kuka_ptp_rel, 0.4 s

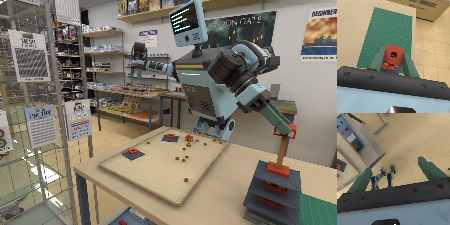R joints 132 60 -77 119 -79 104 -119, 438 -278 314, 17 0 -98, 0 -100 0, 110. L joints 139 55 -126 55 62 -96 -76, 519 715 260, -24 72 -65, 95 32 0, 41. Torso joints 404. Base. Camera 976 865 386, -58 -78 -25, -81 59 3

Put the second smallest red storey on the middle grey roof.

L: PTP_REL {A1 -1.38, A2 0.42, A3 0.21, A4 0.11, A5 -0.13, A6 1.01, A7 0.81}
L: GRIP(30.8)
